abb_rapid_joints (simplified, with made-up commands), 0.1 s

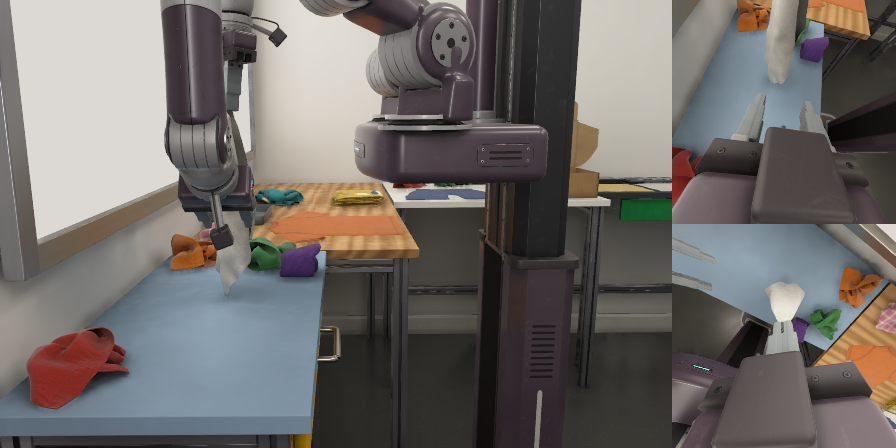R joints -22 -3 26 104 3 47 -18, 379 -49 1155, 8 7 -99, 62 -78 -1, 2. L joints 26 58 -6 128 -114 -56 0, 352 145 983, 3 -83 -55, -100 -4 0, 50. Torso joints 801. Base. Camera 183 993 1136, 0 -98 -19, -100 0 -1
T_ROB_R: MoveAbsJ [-22.3,-2.6,25.8,104.2,3.0,46.7,-18.2], v10, fine, tool0;
T_ROB_R: g_MoveTo 1.6;
T_ROB_L: MoveAbsJ [26.5,57.9,-5.7,127.7,-114.4,-56.4,0.4], v10, fine, tool0;
T_ROB_L: g_MoveTo 50.3;
Set_torso [800.8];
Set_base [0.0,0.0,0.0];

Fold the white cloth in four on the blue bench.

T_ROB_R: MoveAbsJ [-23.0,-2.9,25.7,104.5,1.9,46.5,-9.0], v30, fine, tool0;
T_ROB_R: g_MoveTo 2.7;
Set_base [0.1,-0.1,0.0];
